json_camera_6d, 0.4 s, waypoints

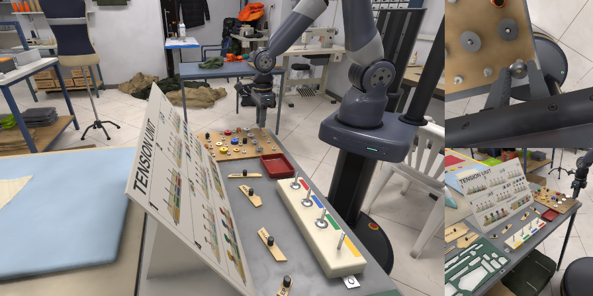R 143 -96 915, 3 87 49, -19 -48 86, 25. Base. Camera 419, -2 -87 -50
{"arm": {"position": [0.143, -0.096, 0.915], "rotation": [-0.981, 0.117, -0.154, -0.192, -0.480, 0.856], "gripper": 0.025}, "base": [0.000, 0.000, 0.000]}

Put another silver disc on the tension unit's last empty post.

{"arm": {"position": [0.150, -0.098, 0.842], "rotation": [-0.983, 0.112, -0.146, -0.182, -0.483, 0.856], "gripper": 0.018}, "base": [0.000, 0.000, 0.000]}
